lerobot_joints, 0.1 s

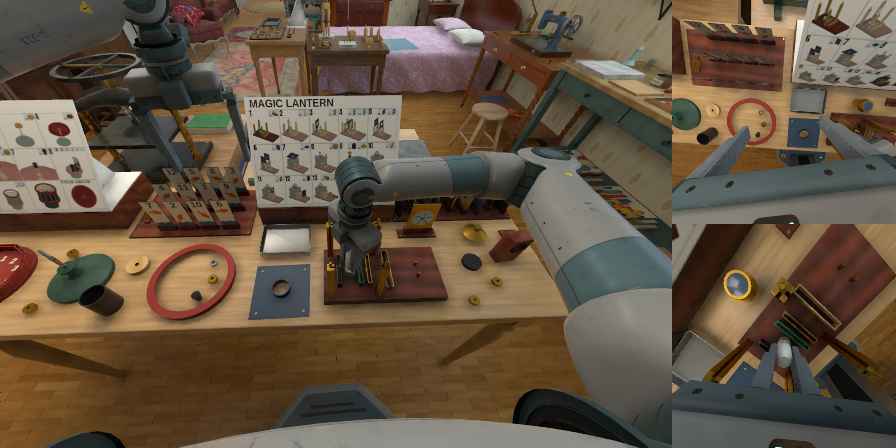R joints 78 27 -87 124 -101 94 156, 458 -67 74, 0 0 -100, -87 -49 0, 25. L joints 105 41 -86 102 -75 101 -107, 583 219 309, 0 0 -100, 18 -98 0, 128. Torso joints 694. Base. Camera 133 -5 608, 65 -5 -76, -8 -100 0
{"right_j1.pos": 77.6, "right_j2.pos": 27.2, "right_j3.pos": -87.1, "right_j4.pos": 123.9, "right_j5.pos": -101.1, "right_j6.pos": 93.7, "right_j7.pos": 156.5, "right_grip.pos": 20, "left_j1.pos": 105.5, "left_j2.pos": 41.3, "left_j3.pos": -85.8, "left_j4.pos": 102.5, "left_j5.pos": -75.5, "left_j6.pos": 101.0, "left_j7.pos": -106.7, "left_grip.pos": 100, "t1.pos": 694.5, "forward.pos": 0.0, "left.pos": 0.0, "turn_left.pos": 0.0}

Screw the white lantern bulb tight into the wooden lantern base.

{"right_j1.pos": 77.5, "right_j2.pos": 27.4, "right_j3.pos": -87.0, "right_j4.pos": 123.9, "right_j5.pos": -101.3, "right_j6.pos": 93.4, "right_j7.pos": 156.9, "right_grip.pos": 17, "left_j1.pos": 105.5, "left_j2.pos": 41.3, "left_j3.pos": -85.9, "left_j4.pos": 102.4, "left_j5.pos": -75.5, "left_j6.pos": 101.0, "left_j7.pos": -106.7, "left_grip.pos": 100, "t1.pos": 694.4, "forward.pos": 0.1, "left.pos": -0.1, "turn_left.pos": 0.0}
